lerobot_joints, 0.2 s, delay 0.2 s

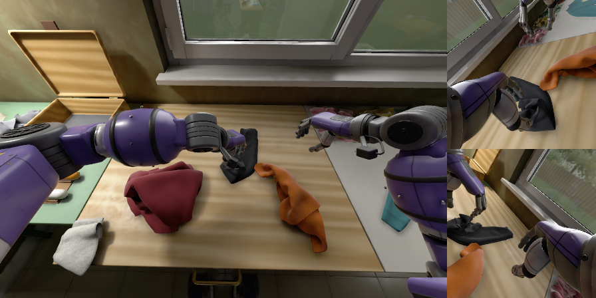R joints 32 43 8 124 58 -77 -6, 471 -263 932, 16 8 -98, 87 46 18, 40, tips 15 19 124, 21 74 126, 4 74 125, -12 75 122. L joints 93 31 -86 118 40 -67 52, 447 -33 874, -1 0 -100, -78 63 0, 49, tips 15 -15 124, 21 -79 125, 4 -79 126, -12 -80 121. Torso joints 420. Base. Head 0 53. Camera 165 0 1293, 61 0 -79, 0 -100 0
{"right_j1.pos": 31.8, "right_j2.pos": 43.1, "right_j3.pos": 7.8, "right_j4.pos": 124.2, "right_j5.pos": 57.6, "right_j6.pos": -76.6, "right_j7.pos": -5.5, "right_grip.pos": 42, "right_thumb_x.pos": 15.0, "right_thumb_y.pos": 19.0, "right_thumb_z.pos": 124.5, "right_index_x.pos": 21.3, "right_index_y.pos": 74.3, "right_index_z.pos": 125.5, "right_middle_x.pos": 4.0, "right_middle_y.pos": 74.1, "right_middle_z.pos": 125.5, "right_ring_x.pos": -12.4, "right_ring_y.pos": 74.9, "right_ring_z.pos": 121.8, "left_j1.pos": 93.3, "left_j2.pos": 31.3, "left_j3.pos": -86.2, "left_j4.pos": 117.7, "left_j5.pos": 40.2, "left_j6.pos": -66.9, "left_j7.pos": 52.0, "left_grip.pos": 52, "left_thumb_x.pos": 14.9, "left_thumb_y.pos": -14.6, "left_thumb_z.pos": 124.2, "left_index_x.pos": 21.3, "left_index_y.pos": -79.2, "left_index_z.pos": 125.5, "left_middle_x.pos": 3.7, "left_middle_y.pos": -79.1, "left_middle_z.pos": 125.7, "left_ring_x.pos": -12.5, "left_ring_y.pos": -79.7, "left_ring_z.pos": 121.3, "t1.pos": 420.0, "forward.pos": 0.0, "left.pos": 0.0, "turn_left.pos": 0.0, "pan.pos": 0.0, "tilt.pos": 52.6}

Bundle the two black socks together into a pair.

{"right_j1.pos": 31.7, "right_j2.pos": 43.1, "right_j3.pos": 7.7, "right_j4.pos": 124.1, "right_j5.pos": 57.5, "right_j6.pos": -76.5, "right_j7.pos": -5.6, "right_grip.pos": 42, "right_thumb_x.pos": 15.0, "right_thumb_y.pos": 19.1, "right_thumb_z.pos": 124.4, "right_index_x.pos": 21.3, "right_index_y.pos": 74.4, "right_index_z.pos": 125.5, "right_middle_x.pos": 4.0, "right_middle_y.pos": 73.9, "right_middle_z.pos": 125.6, "right_ring_x.pos": -12.3, "right_ring_y.pos": 74.6, "right_ring_z.pos": 121.1, "left_j1.pos": 84.9, "left_j2.pos": 37.2, "left_j3.pos": -89.1, "left_j4.pos": 119.1, "left_j5.pos": 24.2, "left_j6.pos": -53.9, "left_j7.pos": 52.8, "left_grip.pos": 52, "left_thumb_x.pos": 15.0, "left_thumb_y.pos": -13.9, "left_thumb_z.pos": 124.2, "left_index_x.pos": 21.2, "left_index_y.pos": -79.4, "left_index_z.pos": 125.5, "left_middle_x.pos": 3.7, "left_middle_y.pos": -79.2, "left_middle_z.pos": 125.7, "left_ring_x.pos": -12.5, "left_ring_y.pos": -79.9, "left_ring_z.pos": 121.3, "t1.pos": 420.7, "forward.pos": -0.2, "left.pos": 0.1, "turn_left.pos": 0.0, "pan.pos": 0.0, "tilt.pos": 52.6}
